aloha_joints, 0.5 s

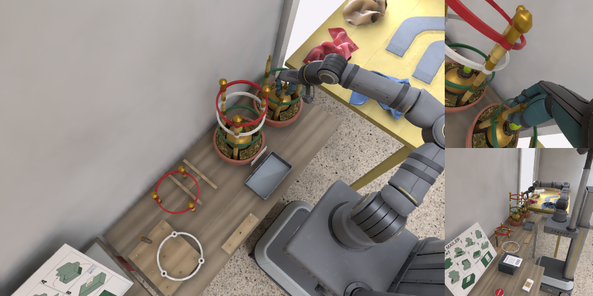R joints 97 66 95 107 -71 51 10, 483 -194 254, 0 0 -100, 100 5 0, 8, tips 13 28 105, 20 49 106, 5 49 106. Torso joints 547. Base. Camera 255 350 1106, 27 -28 -92, -75 -66 -2
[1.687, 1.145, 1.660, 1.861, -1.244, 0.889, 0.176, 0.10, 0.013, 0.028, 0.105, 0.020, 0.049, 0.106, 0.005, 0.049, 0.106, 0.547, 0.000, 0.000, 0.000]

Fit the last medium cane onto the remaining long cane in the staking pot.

[1.688, 1.155, 1.616, 1.889, -1.276, 0.842, 0.194, 0.00, 0.014, 0.036, 0.103, 0.019, 0.045, 0.105, 0.005, 0.047, 0.104, 0.547, 0.000, 0.000, 0.000]
